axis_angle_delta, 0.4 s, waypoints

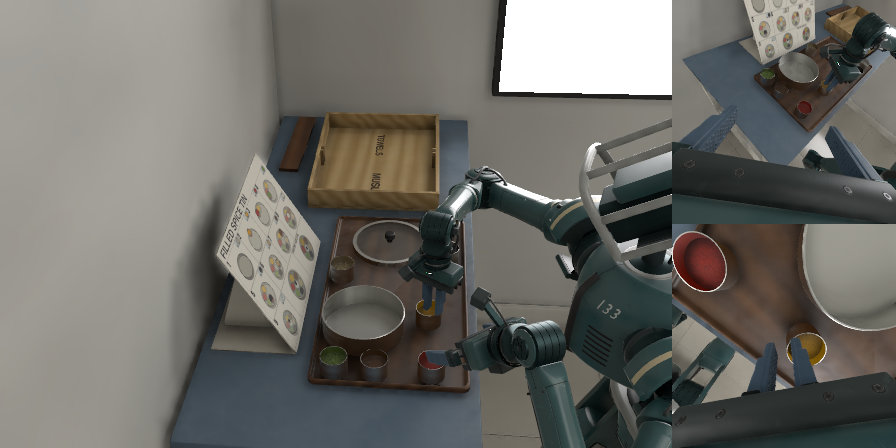R 362 -248 88, 0 0 -100, 72 -69 0, 19. L 388 104 305, 35 -72 -60, -90 -44 0, 110. Base. Camera 661 1112 1257, -6 -82 -57, -100 9 -3

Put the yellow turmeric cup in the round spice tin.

right position: 0.0 -0.6 0.0; rotation: 0.11 -0.38 -0.92 0.7
left position: 0.0 0.0 0.0
base: -0.1 0.0 0.0
